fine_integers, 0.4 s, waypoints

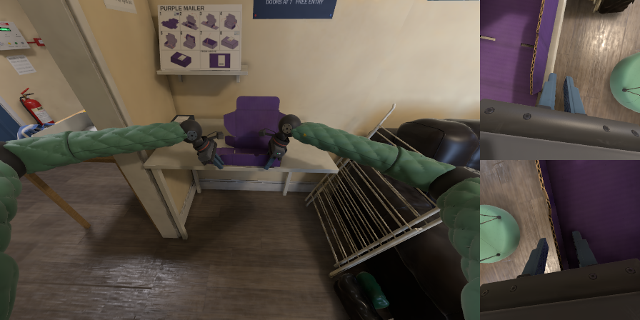R 736 -90 20, 0 34 -94, 100 0 0, 40. L 705 122 30, 13 -46 -88, -99 0 -15, 14. Base. Camera 149 5 501, 78 4 -62, 5 -100 0
73602,-9007,2032,-20316,-20267,-3585,4045,70545,12160,2969,19640,-20444,6417,1362,0,0,0

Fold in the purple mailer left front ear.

73849,-9197,2016,-20266,-20306,-3564,45,70504,11968,2964,19688,-20402,6420,0,-2,-2,2
